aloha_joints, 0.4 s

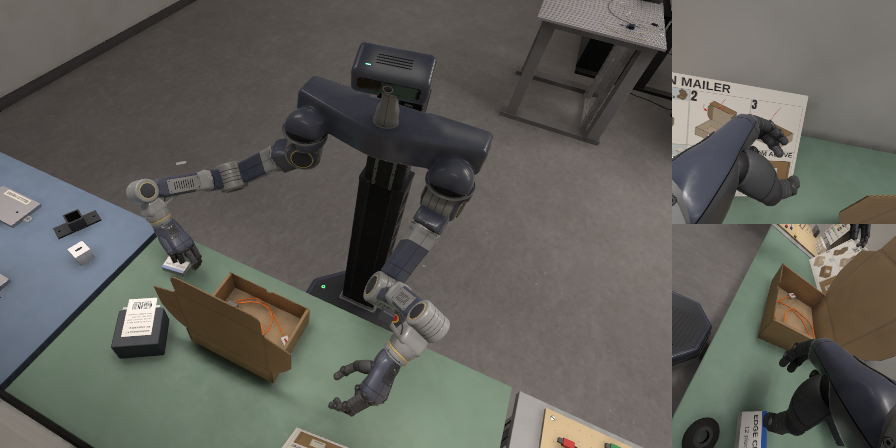R joints 72 56 -48 72 81 -110 -82, 423 -424 97, 0 0 -100, 28 96 1, 65, tips 15 7 125, 24 87 125, 7 87 125, -10 40 66, -22 40 59. L joints -11 51 31 92 14 -92 25, 628 161 260, 26 -72 -64, -94 -34 0, 40, tips 14 -23 124, 21 -84 126, 6 -71 125, -10 -40 66, -21 -39 59. Torso joints 594. Base. Camera 947 240 1174, -61 -23 -76, -43 90 7
[-0.195, 0.896, 0.540, 1.608, 0.248, -1.613, 0.429, 0.41, 0.014, -0.023, 0.124, 0.021, -0.084, 0.126, 0.006, -0.071, 0.125, -0.010, -0.040, 0.066, -0.021, -0.039, 0.059, 1.250, 0.981, -0.843, 1.251, 1.420, -1.915, -1.436, 0.68, 0.015, 0.007, 0.125, 0.024, 0.087, 0.125, 0.007, 0.087, 0.125, -0.010, 0.040, 0.066, -0.022, 0.040, 0.059, 0.594, 0.000, 0.000, 0.000]

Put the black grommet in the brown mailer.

[-0.197, 0.894, 0.540, 1.620, 0.248, -1.619, 0.431, 0.41, 0.014, -0.023, 0.124, 0.021, -0.084, 0.125, 0.006, -0.071, 0.125, -0.010, -0.040, 0.065, -0.021, -0.039, 0.059, 1.256, 0.979, -0.842, 1.259, 1.422, -1.918, -1.435, 0.68, 0.015, 0.008, 0.125, 0.024, 0.087, 0.125, 0.007, 0.086, 0.125, -0.010, 0.040, 0.066, -0.021, 0.040, 0.059, 0.594, -0.040, -0.042, 0.000]
